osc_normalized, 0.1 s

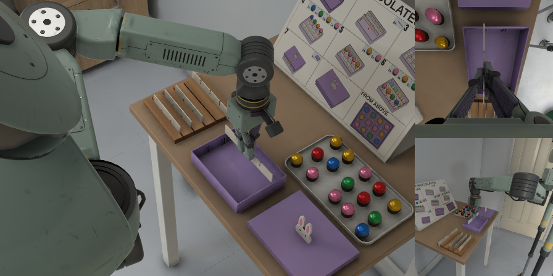R 622 137 74, 0 0 -100, -100 0 0, 1. Base. Camera 99 -472 1054, 36 53 -76, 82 -57 0

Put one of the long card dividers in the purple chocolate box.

[0.001, 0.001, -0.005, 0.000, 0.000, 0.000, 1.00, 0.000, 0.000, 0.000]
